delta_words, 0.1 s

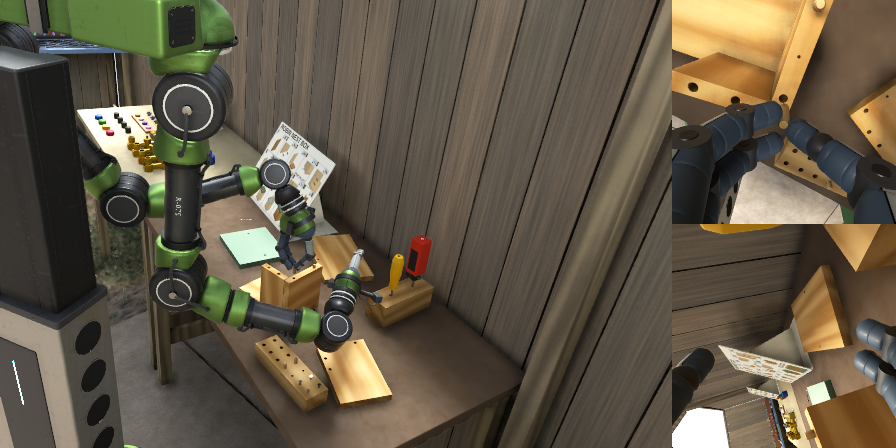R 133 768 1142, 22 29 93, -10 96 -27, 96, tips 0 -57 145, 12 56 146, -12 56 147. L -24 744 1131, 0 100 0, 89 0 -46, 1, tips 0 10 145, 12 -10 147, -12 -7 146. Base. Camera 1781, 5 48 88, 99 -11 0

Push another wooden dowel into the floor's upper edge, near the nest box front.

R right 0 tipaway 0 open 1t500499500i500501500m500501500 L down 3 tipaway 0 close 1t500500499i500501500m500500500 B500500500
